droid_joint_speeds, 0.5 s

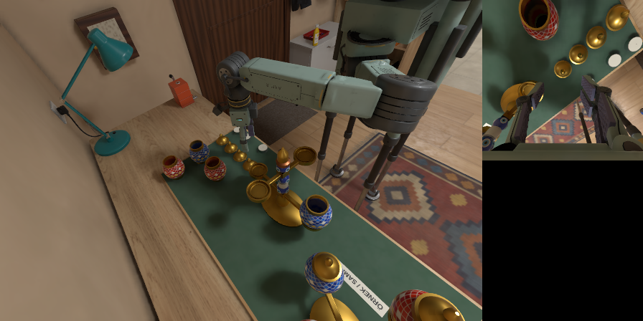R joints -42 107 80 116 70 91 -29, 624 -135 153, 0 1 -100, -73 -68 -1, 65. Torso joints 611. Base. Camera 926 312 664, -34 -57 -75, -76 63 -14

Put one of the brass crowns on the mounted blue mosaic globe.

[0.02, -0.12, 0.21, 0.07, 0.19, -0.15, -0.01, 0.46, 0.000, 0.000, 0.000, 0.000]
